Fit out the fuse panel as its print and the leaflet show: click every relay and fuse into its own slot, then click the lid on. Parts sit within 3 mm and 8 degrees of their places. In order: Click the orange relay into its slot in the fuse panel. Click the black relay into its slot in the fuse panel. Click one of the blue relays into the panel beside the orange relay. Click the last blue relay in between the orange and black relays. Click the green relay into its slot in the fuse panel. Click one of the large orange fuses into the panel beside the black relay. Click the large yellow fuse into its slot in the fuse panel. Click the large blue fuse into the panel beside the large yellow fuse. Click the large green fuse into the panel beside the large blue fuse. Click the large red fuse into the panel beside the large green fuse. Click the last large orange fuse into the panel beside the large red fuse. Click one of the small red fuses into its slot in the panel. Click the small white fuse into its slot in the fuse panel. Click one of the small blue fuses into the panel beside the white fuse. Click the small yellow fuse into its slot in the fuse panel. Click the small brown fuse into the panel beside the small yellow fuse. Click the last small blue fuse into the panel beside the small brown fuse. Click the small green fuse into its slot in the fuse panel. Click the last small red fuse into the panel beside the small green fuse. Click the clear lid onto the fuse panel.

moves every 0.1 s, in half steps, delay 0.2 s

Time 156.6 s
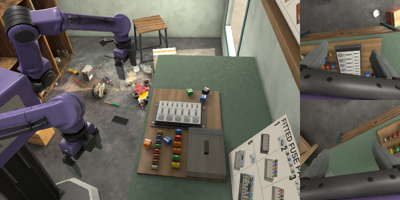C544 R445657346500600500543500590094e368596312 L467663461500600500543500590094e397583422

hold
B504500499
B515500497
B530500495
B544500493
B554500491
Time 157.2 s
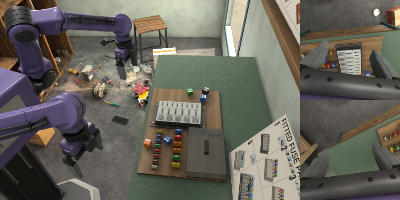C544 R447656345501600500543500590094e370596311 L469662460501600499543500590094e399583421

B559499490
B559499489
B554499491
B545500494
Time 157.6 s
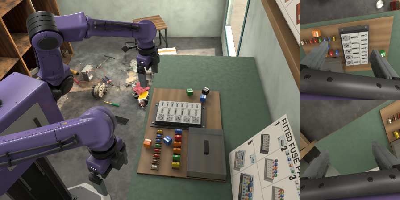C544 R465657332500600500546500589094e387596301 L490663447500600500545500589094e419583410

B533500496
B519500497
hold
hold
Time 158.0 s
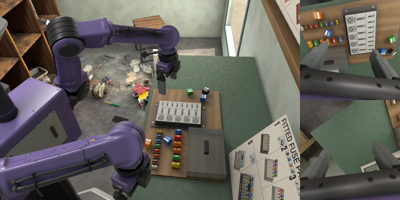C544 R483657320500600500548500588094e403596291 L510663434500600500547500588094e436583399

hold
hold
hold
hold
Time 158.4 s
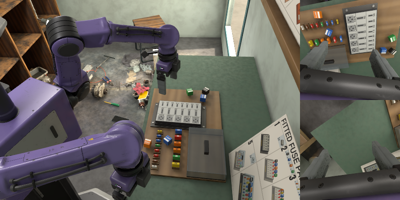C544 R482656320500600500548500588094e404596291 L509663434501600500547500588094e438583398

hold
hold
E502500
E518501
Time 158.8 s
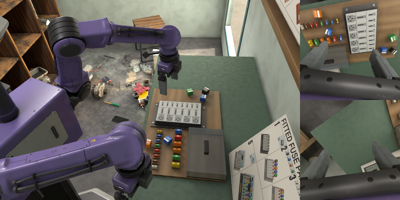C544 R482657320500600500548500588094e404596291 L510663434500600500547500588094e438583398

E544502
E566502
E570502
E551501
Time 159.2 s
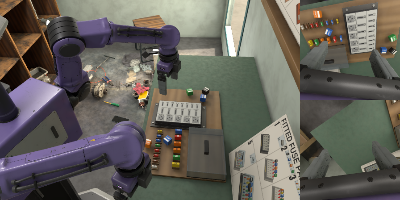C544 R482657320500600500548500588094e404596291 L510663434500600500547500588094e438583398

hold
hold
hold
hold
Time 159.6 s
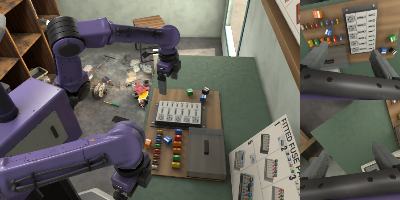C544 R482657320500600500548500588094e404596291 L510663434500600500547500588094e438583398

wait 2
L488518486500498500460
L477538473500496500460
L462562456500494500460
L451578447500492500486e473502477
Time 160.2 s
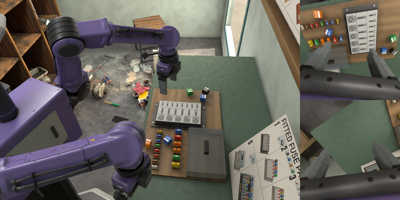C544 R482657320500600500548500588094e404596291 L509665433500600500547500588067e438583398

L442592436500492500500e470498489
L438600432500490500500e471494501
L437604430500490500500e479490513
L435604429500490500500e491490520
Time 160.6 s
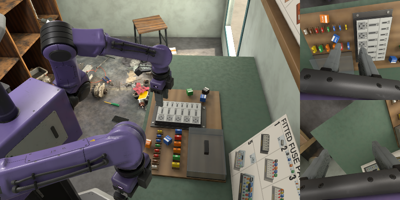C544 R482657320500600500548500588094e404596291 L501678424500600500543500590040e434584394

L438602430500490500500e506494518
L441598434498492499500e521498518
L452590445498492499500e535504510
L462580458498494499500
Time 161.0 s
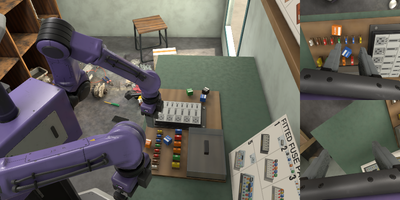C544 R482657320500600500548500588094e404596291 L491696412500600501537499593040e432583396

L477568473
L487554486500496500500
L494534493
hold
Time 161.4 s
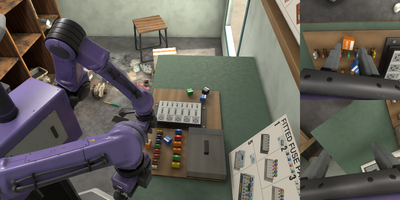C544 R482657320500600500548500588094e404596291 L484709405500600500534499594040e438584397

hold
hold
L500516500497500501500
L503530499
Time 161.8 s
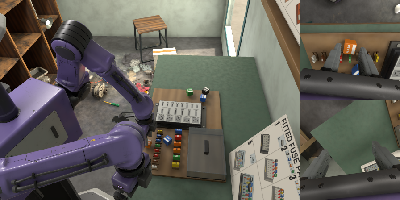C544 R482657320500600500548500588094e404596291 L484713405500600501533499594040e442585397

L503538499
L503534499500498500500
L500522500
hold
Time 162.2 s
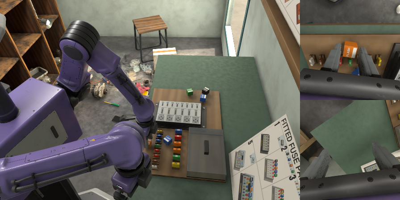C544 R482657320500600500548500588094e404596291 L484717404500600500533501594040e447587398

hold
hold
hold
L500500500500500500460
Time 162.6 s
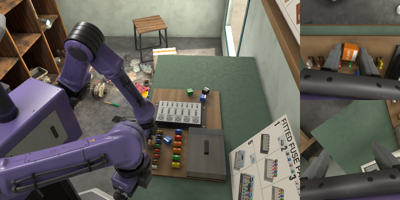C544 R482657320500600500548500588094e404596291 L484719404500600500532500595040e450588398

hold
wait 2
L500496500
L502476501
L505450504500498500500
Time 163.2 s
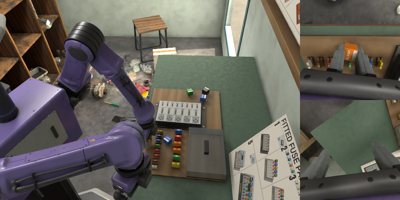C544 R482657320500600500548500588094e404596291 L484719404500600500532500595027e450588398

L518426514500496500500
L535416530500492500500
L561426552500490500500e478490506
L583444570500490500500e518502514
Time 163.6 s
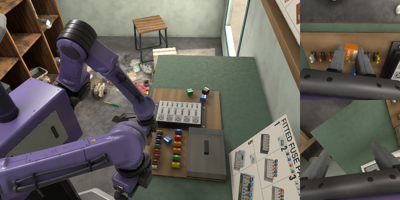C544 R482657320500600500548500588094e404596291 L485713405500600500532500595027e443585398

L599466583502488501500
L607484591502488501500
L605498590502488501500
L597506585501490498500
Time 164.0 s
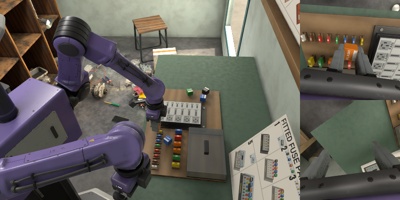C544 R482657320500600500548500588094e404596291 L495702413500600499527501596027e443584400

L582518574501492498500
L566530559501492498500
L544540538503494499500
L524542519
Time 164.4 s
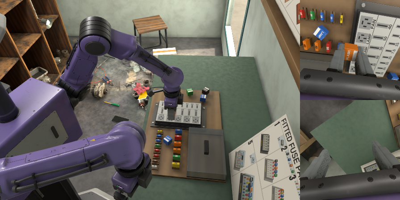C544 R482657320500600500548500588094e404596291 L512702428499600499521501598027e457589408

L510534507501498498500
L502522501
L500514500
L500512500
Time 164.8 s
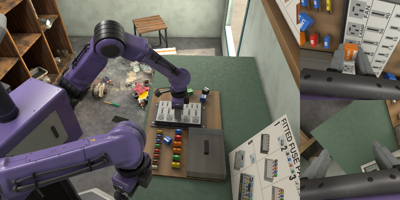C544 R483657320500600500548500588094e404596291 L520709434500600500517500598027e465594411

L500514500
L500514500
Le507506494
L500508500
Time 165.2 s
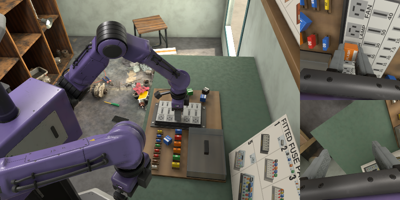C544 R482657320500600500548500588094e404596291 L520711434500600500517500599027e467595412

hold
hold
hold
L500512500
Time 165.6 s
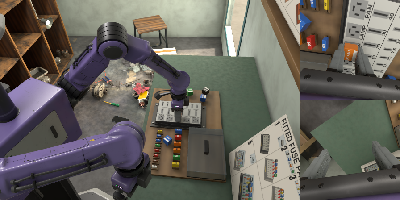C544 R482657320500600500548500588094e404596291 L520711434500600500517500599027e467596411

L500516500
L500522500
L500526500
L500526500
hold
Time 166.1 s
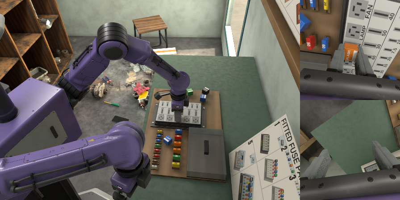C544 R482657320500600500548500588094e404596291 L520712434501600500517500599027e468596411

hold
L500508500
L500498500
L500496500
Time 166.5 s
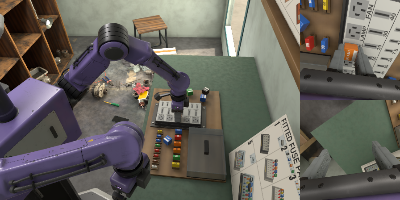C544 R482657320500600500548500588094e404596291 L520713434501600500517500599027e468597411

hold
hold
hold
L500496500500500500513
hold
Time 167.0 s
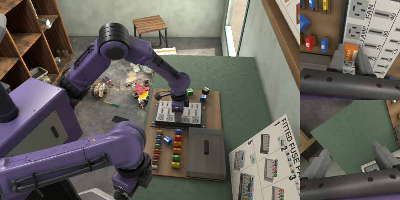C544 R482657320500600500548500588094e404596291 L520713434500600500517501599027e468596411

L498496499
hold
L498488499
L500466500
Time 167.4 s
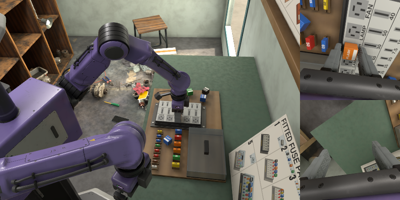C544 R482657320500600500548500588094e404596291 L520712434500600500517500599040e468596411

L512456514501492498500
L531462539500478496500
L553478564501466494500
L567492583499458493500
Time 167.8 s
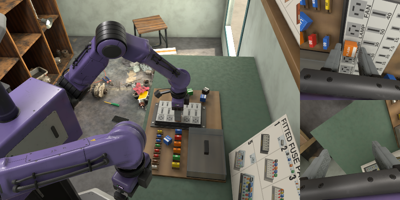C544 R482657320500600500548500588094e404596291 L520708435500600500516500599040e465594411

L573500590501456492500
L573502590502454490500e545542532
L571500589502454490500e543546531
L571498589502454490500e542550533
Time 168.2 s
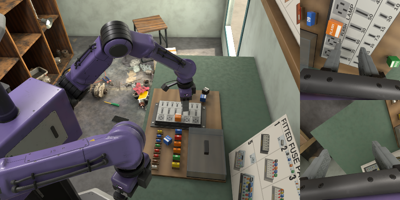C544 R482657320500600500548500588094e404596291 L530706447504600500494501600040e470598416

L573498590504454491500
L575500590504454491500
L573502590504454491500
L571502589505456489500
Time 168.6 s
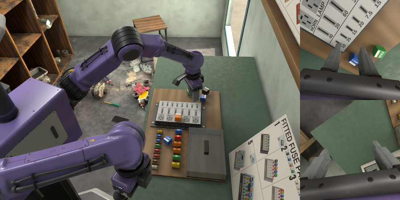C544 R482657320500600500548500588094e404596291 L540705460508600502471500596040e478606422

L565508582506458492500
L556516572506462492500
L543528553505468493500
L527536533504478495500
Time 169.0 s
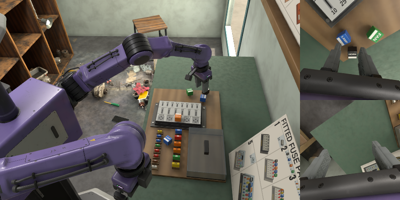C544 R482657320500600500548500588094e404596291 L554706477512599507445500583040e484617430

L515532515502486496500
L507520505
L502508501501498498500
hold
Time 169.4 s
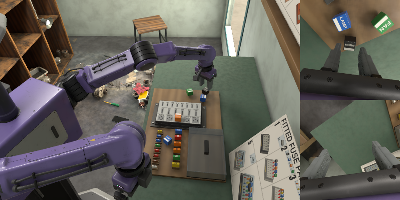C544 R482657320500600500548500588094e404596291 L560711484512599511433500574040e487626434

L498500499
hold
L501502498
L501516498500498500500
L501530498500496500500
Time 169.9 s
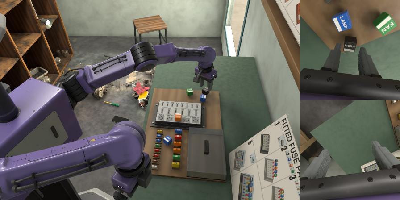C544 R482657320500600500548500588094e404596291 L560712484513598512432500573040e488627435

L500538500
L502534501
L500522500
hold
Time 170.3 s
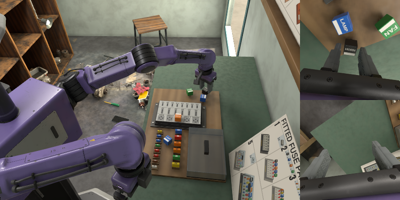C544 R482657320500600500548500588094e404596291 L560715484512598512431500572040e488630435

hold
hold
hold
hold
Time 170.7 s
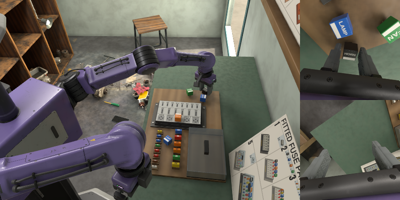C544 R482657320500600500548500588094e404596291 L560719484512598512431500572040e489631435

L500500500500500500460
hold
hold
hold
L500486500500498500500
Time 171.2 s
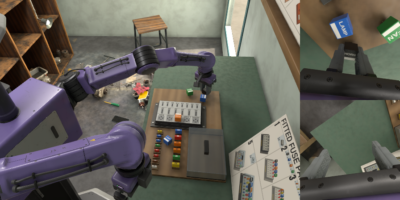C544 R482657320500600500548500588094e404596291 L560719484512598512431500572027e489631435

L501464498500496500500
L495440487500490500500e492462477
L486422466500480500500e487444453
L476420440500472500500
L464432411500466500500
